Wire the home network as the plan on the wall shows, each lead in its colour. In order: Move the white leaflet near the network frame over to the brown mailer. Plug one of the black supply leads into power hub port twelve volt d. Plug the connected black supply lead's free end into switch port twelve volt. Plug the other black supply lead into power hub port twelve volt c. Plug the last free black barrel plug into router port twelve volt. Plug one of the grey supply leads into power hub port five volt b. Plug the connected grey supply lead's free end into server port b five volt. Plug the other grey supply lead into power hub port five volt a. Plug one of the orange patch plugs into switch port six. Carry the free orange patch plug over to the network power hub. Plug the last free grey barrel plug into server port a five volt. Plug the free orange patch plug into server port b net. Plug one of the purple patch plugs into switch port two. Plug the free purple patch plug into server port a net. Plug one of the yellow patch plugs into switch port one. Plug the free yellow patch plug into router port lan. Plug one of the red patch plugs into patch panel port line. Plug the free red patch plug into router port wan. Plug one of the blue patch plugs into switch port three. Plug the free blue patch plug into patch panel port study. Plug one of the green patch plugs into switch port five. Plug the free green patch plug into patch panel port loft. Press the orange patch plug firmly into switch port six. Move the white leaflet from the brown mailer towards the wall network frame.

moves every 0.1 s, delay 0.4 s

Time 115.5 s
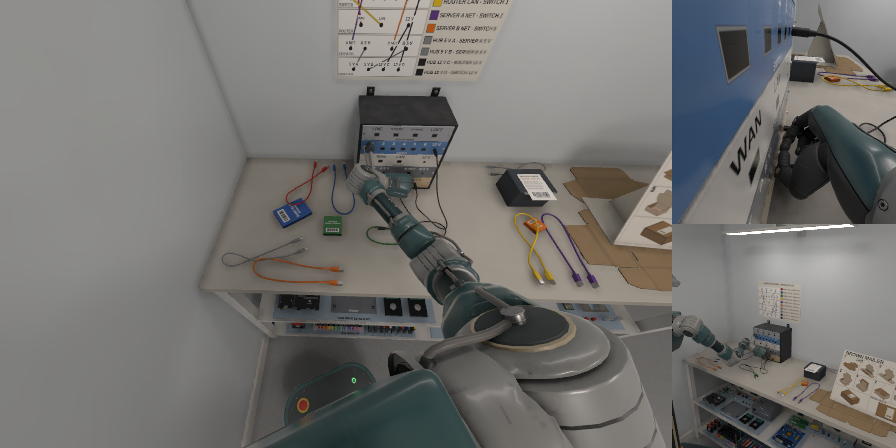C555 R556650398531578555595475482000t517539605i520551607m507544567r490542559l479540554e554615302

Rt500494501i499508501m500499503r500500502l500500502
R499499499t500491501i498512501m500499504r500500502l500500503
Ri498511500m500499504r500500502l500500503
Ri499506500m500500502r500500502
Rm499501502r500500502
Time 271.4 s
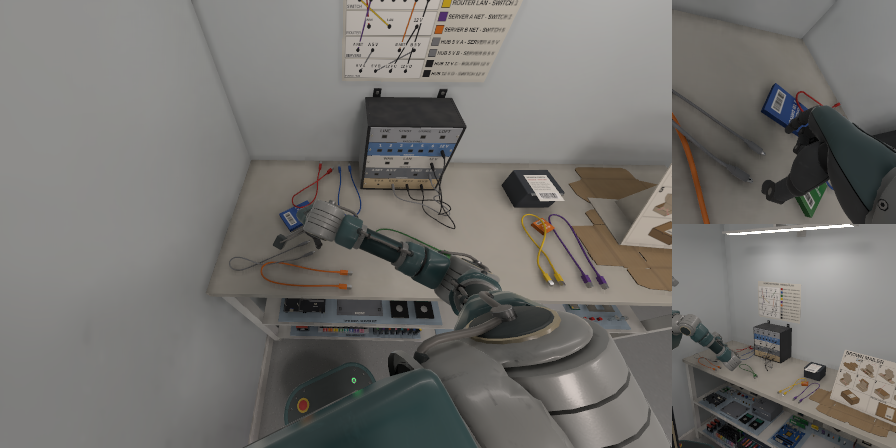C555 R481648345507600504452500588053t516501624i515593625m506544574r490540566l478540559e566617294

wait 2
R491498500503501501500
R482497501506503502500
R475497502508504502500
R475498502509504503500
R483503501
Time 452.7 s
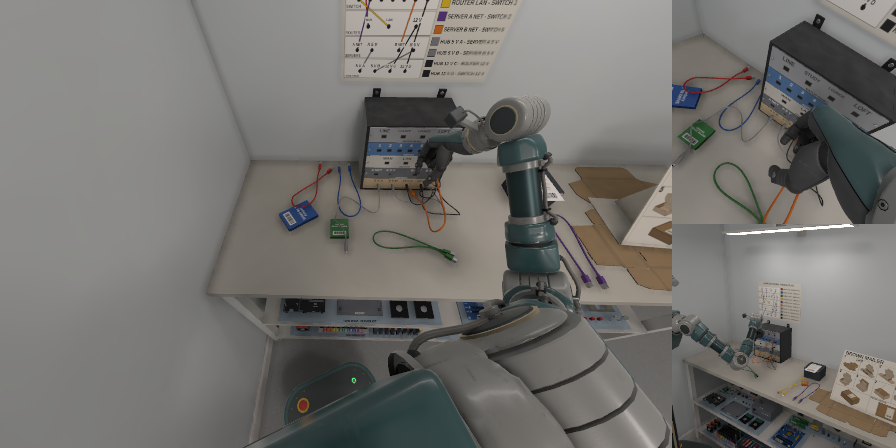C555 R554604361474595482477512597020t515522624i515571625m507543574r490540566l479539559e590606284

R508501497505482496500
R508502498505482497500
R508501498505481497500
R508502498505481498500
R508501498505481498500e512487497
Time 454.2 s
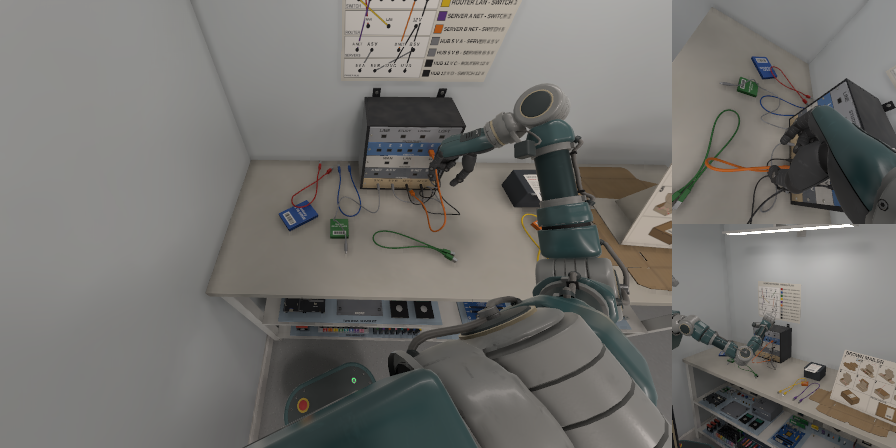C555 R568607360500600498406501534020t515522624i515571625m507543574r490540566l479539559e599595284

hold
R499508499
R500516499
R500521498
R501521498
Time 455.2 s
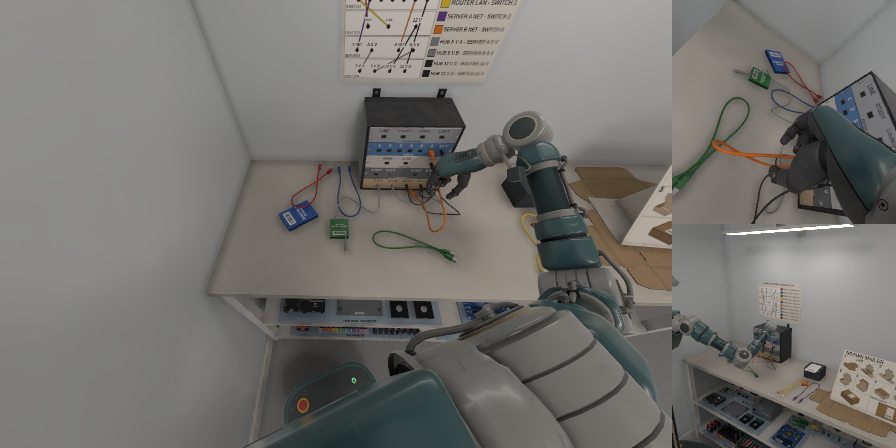C555 R570621360500600500404500528020t515522624i515571625m507543574r490540566l479539559e600597280

Rt500502500i500498500
Rt500505500i500496500
Ri500496500
Rt500504500i500496500
Rt500503500i500496500
Rt500503500i500495500
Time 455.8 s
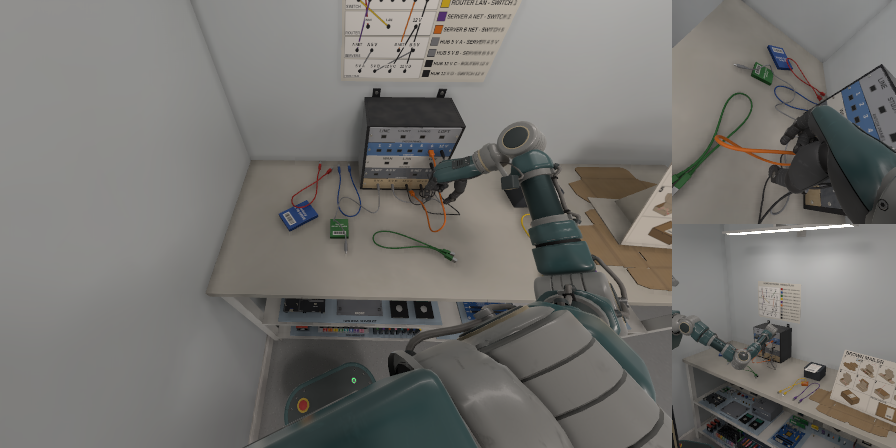C555 R570625360500600500404500528019t515523624i515570625m507543574r490540566l479539559e599599279

Rt500503500i500495500
Rt500503500i500495500
Rt499503500i500495500
Rt500503500i501495500
Rt500504500i501495500
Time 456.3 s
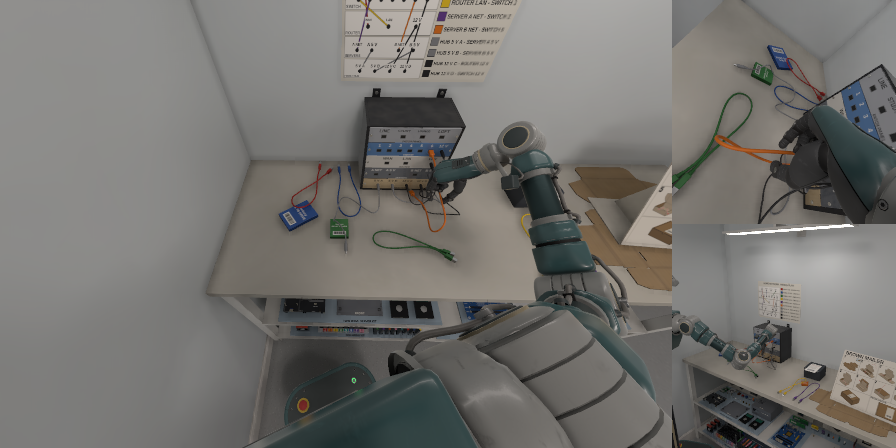C555 R570625360500600500404500528009t515529624i516563625m507543574r490540566l479539559e599599279

Rt500504500i500495500
Rt500504500i500495500
Rt500504500i501496499
R499499498t500504500
R496498492t500504500i500499500
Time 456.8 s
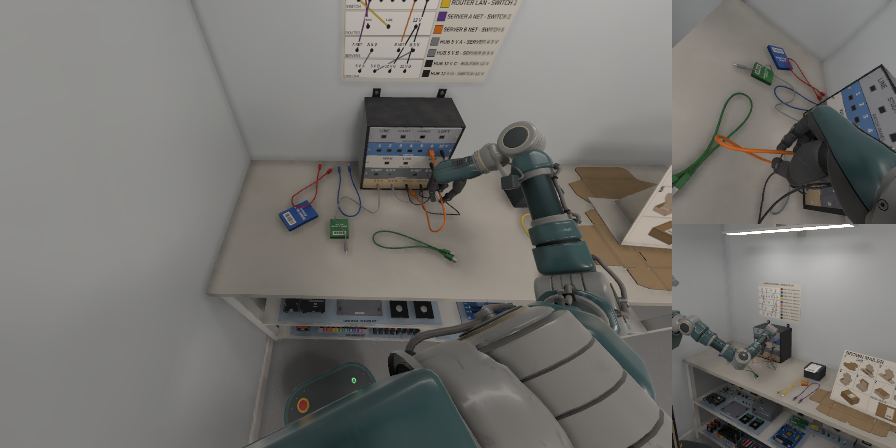C555 R570625360500600500404500528000t515534624i516556626m507543574r490540566l479539559e599599279

R492496485t500504500
R486495479t500503499i500497499
R479496476500502502500t501514495i502485494m500500498r500500499l500500499
R472498479500505505500t503526488i505473487m500500497r500500497l501500497
R467500483499508508500t505534482i507467480m500500497
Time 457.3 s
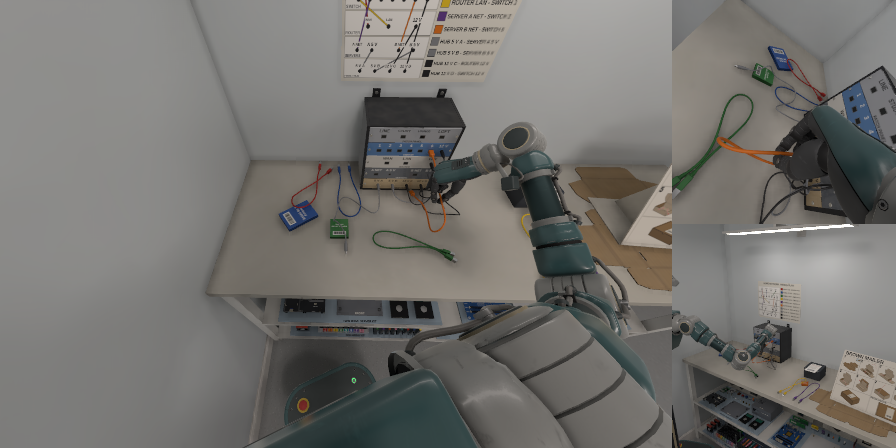C555 R569625358500600500404500528000t515539624i517553626m507543574r490540566l479539559e599599278

R463501486499508509500i507467480m500500497r500500497l501501497
R461501485499508508500m500500497r500500497
R461501485500508508500t508532483m500500497l500500498
R461502484500508508500m500500497r500500497l500500498
R461504484500508508500m500500497l500501498
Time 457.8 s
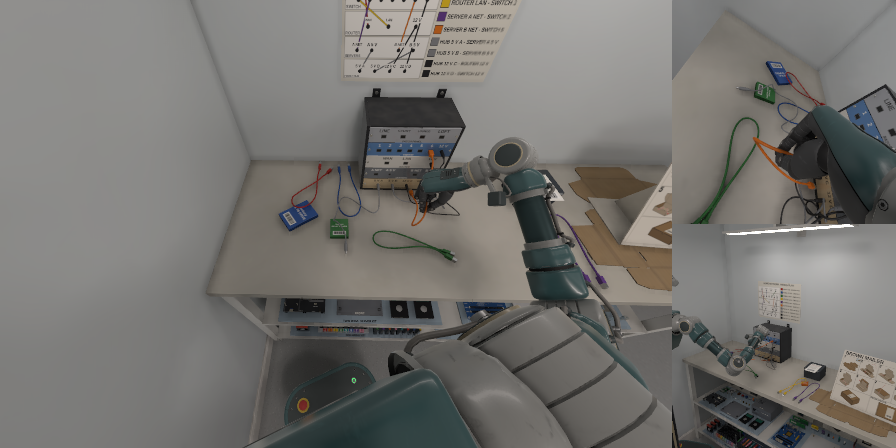C555 R556624349492600500407493535000t512543623i517549625m507543571r490540563l479539557e597606270

R460506482499507508500t511526486i505475484m500500497r500501497l500501498
R458509478499506508500i504482488m500500497l500501498
R456511475499506507500t516521491m500501498r500501498
R455513474497506503500i501496497r500501499l500501499
R463512484496507500500
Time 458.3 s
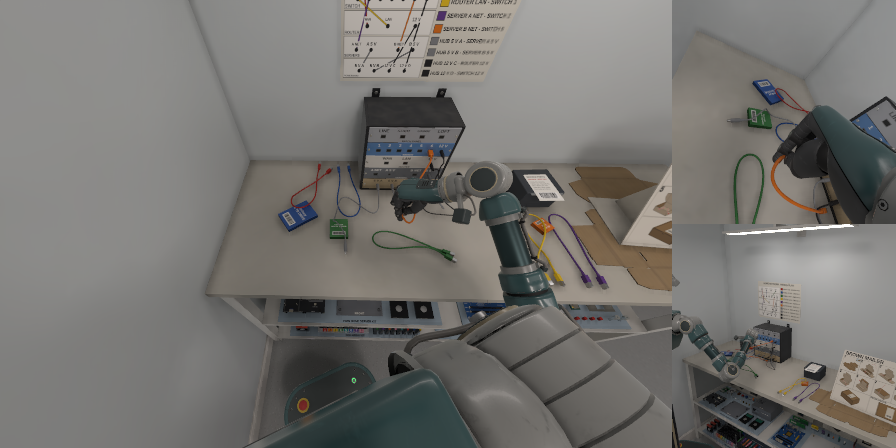C555 R537624343479598502415480549000t503552618i520534618m506544566r490540559l479540553e589615262

R469514490493507499500m500498499r499501499e484511498
R470515490493507499500m500498500r499501499e482511498
R469515488493507498500t506489506i496521512m500496501r500500502l501499502e481511497
R469515487494506498500m500495503r500499504l501498504
R469516487494506498500t505486506i495524511m500495504r500499506l501498505
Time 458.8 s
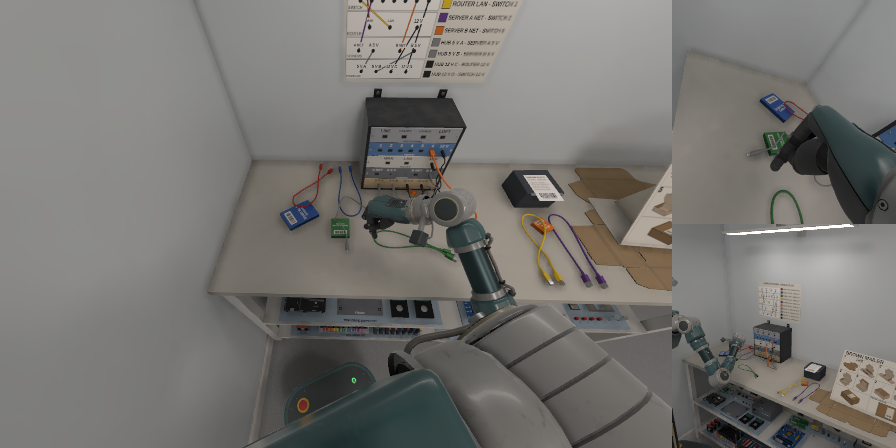C555 R519630336472596500423478560000t509559617i522525612m506549565r490542557l478542551e582623256

R470517487494506499500t505489504i497520509m500497505r500499505l500499505
R470517488494506499500m500499505r500499504
R470517488494506499500t506504499i501502501m500500497r500500497l501501498
R470516487494507498500t506493503i500511504m500500497r500500497e474509492
R471516487494506498500m500500498r500501498l500500498e473509491
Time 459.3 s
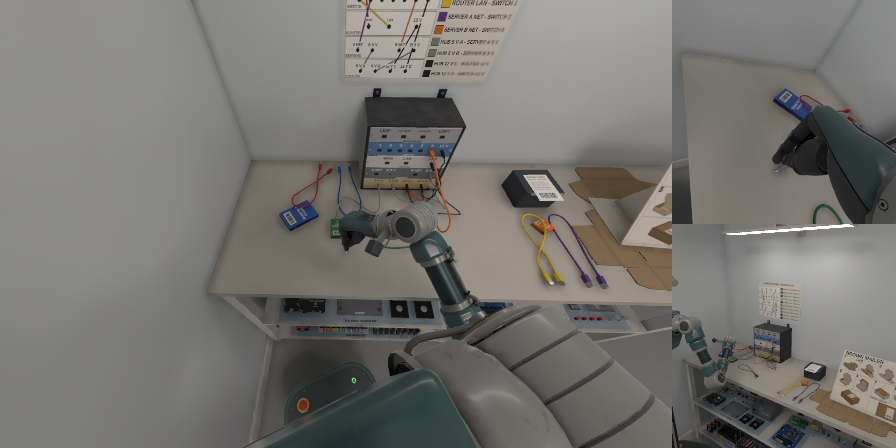C555 R503638329474596491430488570000t508550621i519538620m506544569r490541562l479540556e572628254

R476514489495505499500t505497501i500507503
R482510492497504499500
R490505495t504498501i501505502
hold
R499500498
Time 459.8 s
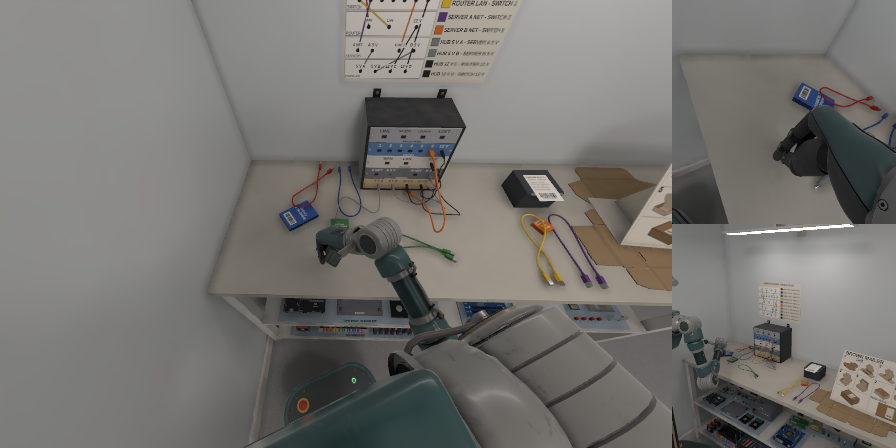C555 R488646323475595483438498578000t508549622i519542622m506544569r490541561l479540555e559633251

Ri501506503
Rt503497501m500500499
hold
Rt502495501i501505502m501500500
Rt502486502i501513504m500500503r500500502l501500502
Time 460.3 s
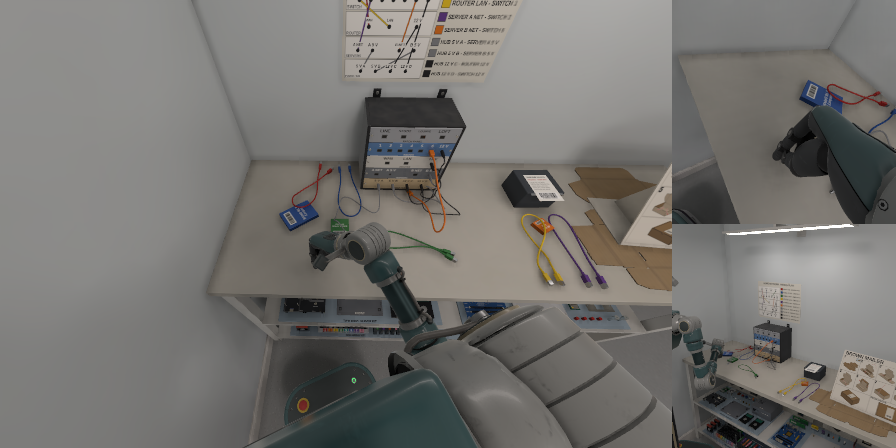C555 R485648321475595482440500580000t509549621i520542622m506544569r490541561l478540555e555634249

Rt502476502i500524504m500500505r500500503l501499503
Rt502476502i499525503m500500505r500501503
Rt501485501i498516500r500500502l500500502
Rt501494500i498507498r500500502l500500502
Rt502498500r500499501
Ri498500499r500499501
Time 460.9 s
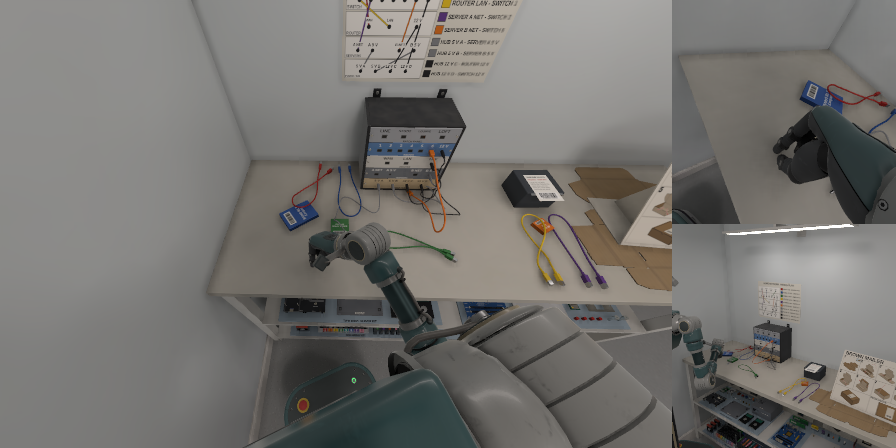C555 R485648321475595482440500580000t511536623i521557627m506544571r490541563l479539557e555634249

Ri498500500r500499501
Rt501500501i498500500
R501495500
R503488502i499500500
R505481504t501501500
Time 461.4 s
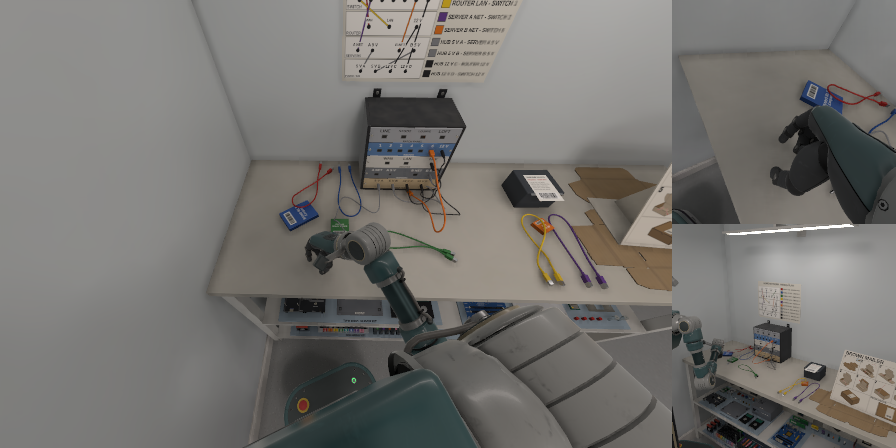C555 R485648321475595482440500580022t513521623i518572626m506544574r490540566l479539560e555634249

R506479504i499499499
R506479504499500500500
R505479504t501500500
R504484503500500500500
R502491500
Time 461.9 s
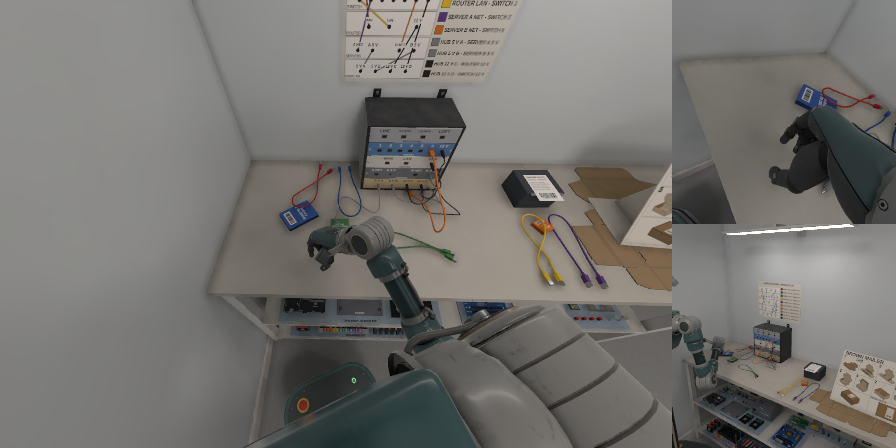C555 R486643323475595482440499580022t514521624i516572626m506544574r490540566l479539560e555634252

hold
hold
hold
hold
Ri499501500
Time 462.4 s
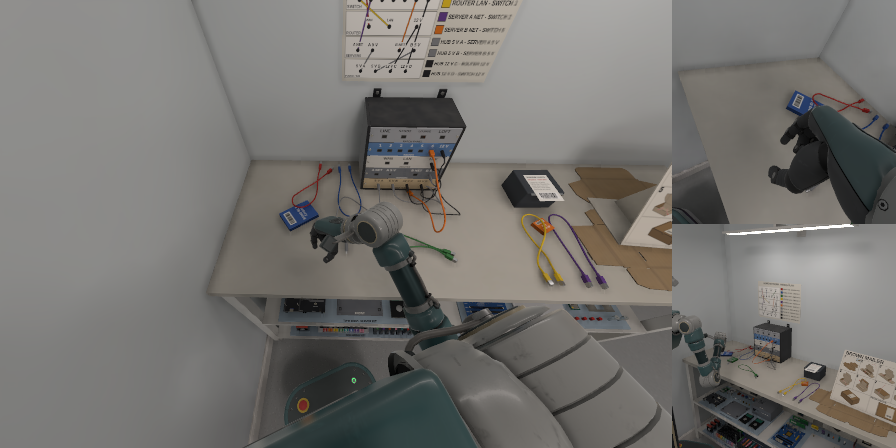C555 R489636324475595482440500580021t515522624i515571625m507544574r490540566l479539560e556634257

Rt500497501i499506501
Rt500486502i499516502
Rt500475500i500526500
Rt500472498i501526498
Rt500480497i501517497
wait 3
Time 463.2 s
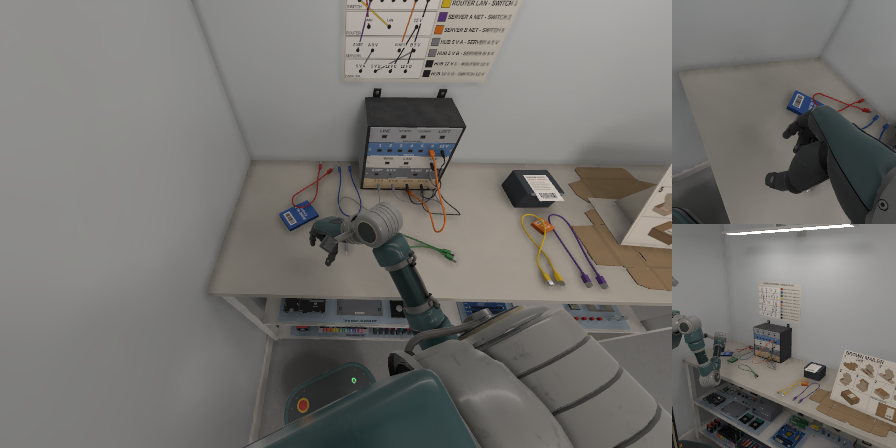C555 R489636324475595482440500580044t515508626i514589627m507544574r490540566l479539560e556634257

R501500503500495500500t500502501i500498501
R503500507501490499500t500508502i500492502
R506500511501485499500t500512501i500489501
R506500511501483499500t500513500i500489500
R507500512502482499500t501509500i500492498
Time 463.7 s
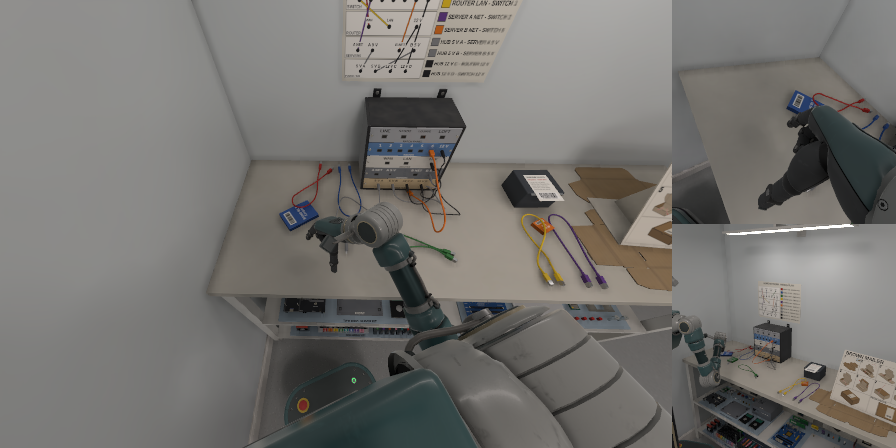C555 R489636324475595482440500580072t515488623i515606624m507544574r490540566l479539560e556634257

R507500512502482499500i500491490e507492525
R507500512502481499500t500501497i501488483e505491525
R506499512502481499500t500506492i501490485
R507499512502482499500t500511484i501491492
R507500511501482499500t500510485i501490498
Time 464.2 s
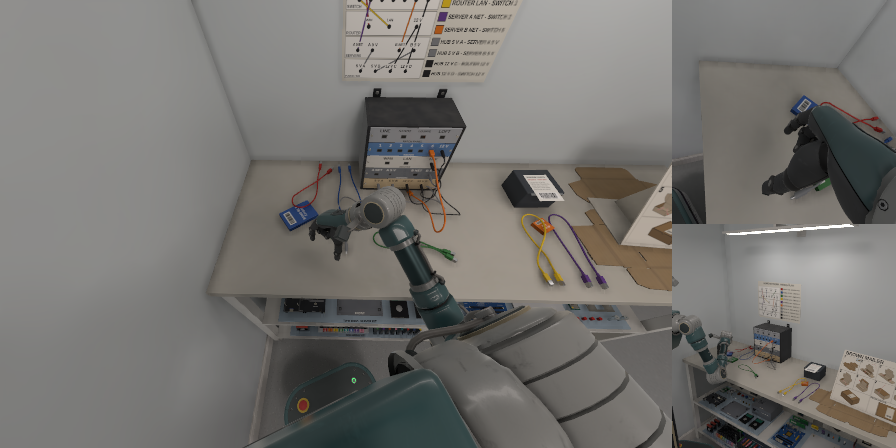C555 R492636329482596478422500563049t515504626i515590625m507544574r490540566l479539560e561630268

R507500512501482500500t501510490i501495500
R507500512501481500500t501509496i500495500
R506500512501481500500t501510499i500496500
R506501511501481500500t500500499i500497499
R506501511501482500500t500504498i501492497m500500498r500500498l500501498
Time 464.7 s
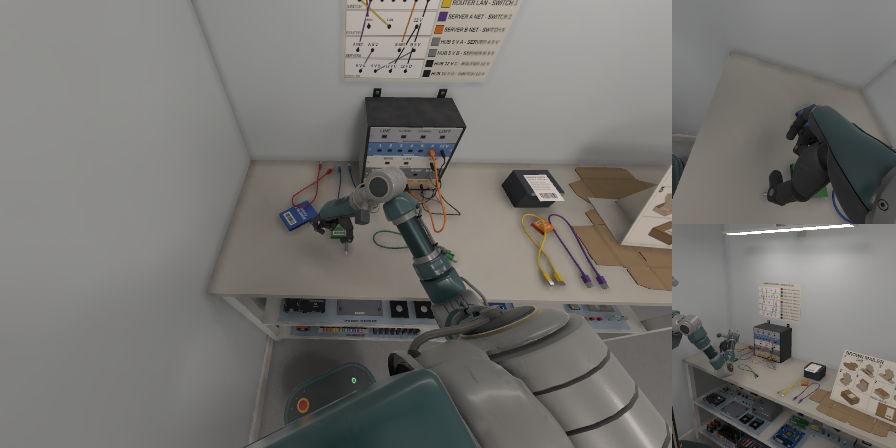C555 R496637336491597476406500534028t516515610i517572608m507544574r490540566l479539560e564625280

R506501510501482500500t500499500i500499500m499500500r499500500l501500500e500486522
R505502509501481500500t501503500m500500501r500500501l500500501e504482523
R505505508501482500500i500500501m500500501r500500501l500500501e507481522
R504513507501489500500t500508498i501493497m500500498r500501498l500500498e508485513
R504521505t500501500i500499500m500500501r500500499l501500500e505494504
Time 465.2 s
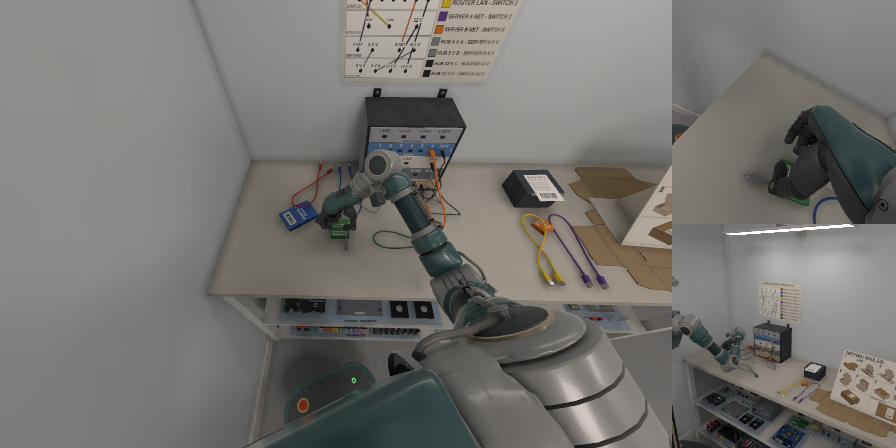C555 R500637342499597476400499501016t517524606i518565607m507544573r490540566l479539559e563619292

R502522501i499504501m500500501r500500501
R500518499r500500501l500500501
R499509499t500499501
hold
hold
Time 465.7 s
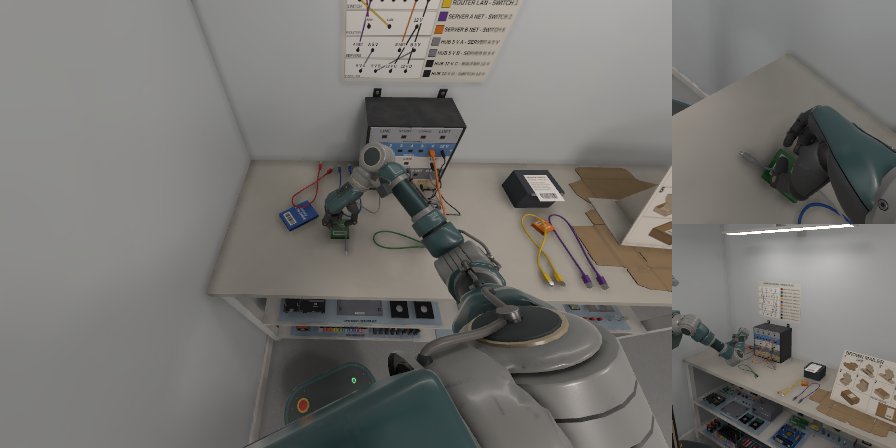C555 R503643347505597478403499478007t517530605i518561606m506543573r490541565l479539559e566612299

hold
R503504491500503499500t500502499i500499499
R506509484499505499500t501505498i501495498m500500498r500500498l500500499
R509514479499507500500t500502500i500498500m499500500r500499500l501500500
R509514480499508500500t500505499i500496499m500500498r500500498l501500498
R506514485t500498501i500501501m500500501r500500501l500500501
